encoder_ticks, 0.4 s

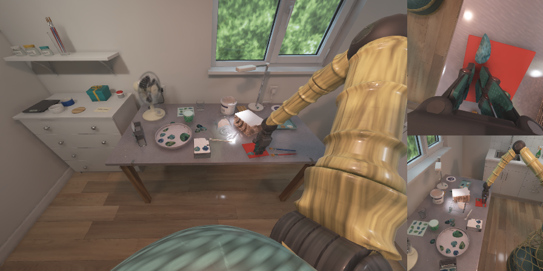R joints 141 46 -19 107 -48 -26 -75, 548 -636 777, 0 1 -100, 96 -29 0, 14. Torso joints 633. Base. Head -24 42. Camera 127 -35 1489, 68 -30 -67, -41 -91 0
3651,2576,1831,3264,1505,1757,1196,14,633,0,0,2048,1776,2525

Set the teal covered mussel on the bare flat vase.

3636,2552,1850,3283,1498,1773,1233,14,633,0,0,2048,1776,2525
